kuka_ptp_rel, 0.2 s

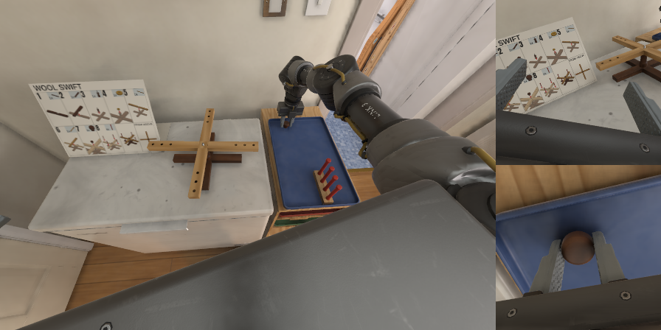R joints 84 21 -130 32 -59 31 -53, 664 -412 874, 0 0 -100, -25 -97 0, 32. L joints -25 48 56 116 -58 29 -145, 410 480 1144, 77 -63 -8, -61 -68 -41, 110. Torso joints 803. Base. Head -19 57. Camera 116 -22 1486, 52 -18 -84, -32 -95 0

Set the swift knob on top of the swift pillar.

R: PTP_REL {A1 0.93, A2 0.55, A3 0.61, A4 1.38, A5 -0.75, A6 -0.74, A7 0.03}
R: GRIP(0.1)
